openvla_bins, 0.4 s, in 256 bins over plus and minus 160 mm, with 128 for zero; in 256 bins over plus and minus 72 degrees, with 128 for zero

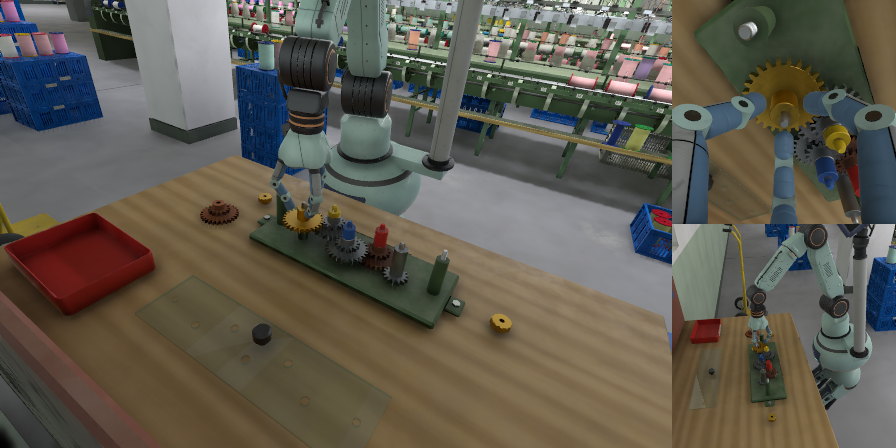R -62 -38 683, -8 83 55, 100 9 1, 36, tips 0 -25 147, 23 13 146, -22 13 147. Base. Camera 446, 8 -83 -55

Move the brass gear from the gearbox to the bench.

128 132 131 128 128 128 37 128 133 128 124 126 128 133 125 128 128 128 128
